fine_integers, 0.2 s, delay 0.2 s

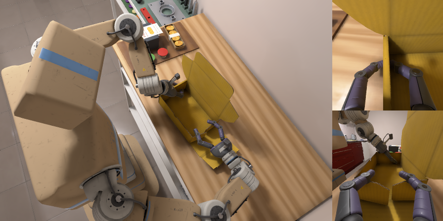R 457 -149 75, -10 99 -8, 99 10 -1, 56, tips 0 -38 146, 0 35 146. L 484 83 22, 71 7 -70, 10 -99 0, 5, tips 0 10 144, 0 -11 145. Base. Camera 103 -357 936, 26 36 -90, 88 -48 6
45708,-14932,7510,-11899,-13087,-10931,5622,0,-3822,14576,0,3459,14607,48443,8344,2238,-28536,-1471,-12070,478,0,1030,14368,0,-1108,14495,0,0,0

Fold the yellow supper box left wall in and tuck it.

45643,-14969,6597,-11861,-13105,-11043,5548,0,-3652,14563,0,3429,14621,48306,7896,1246,-27873,-1405,-13449,0,0,876,14360,0,-983,14481,-5,16,4
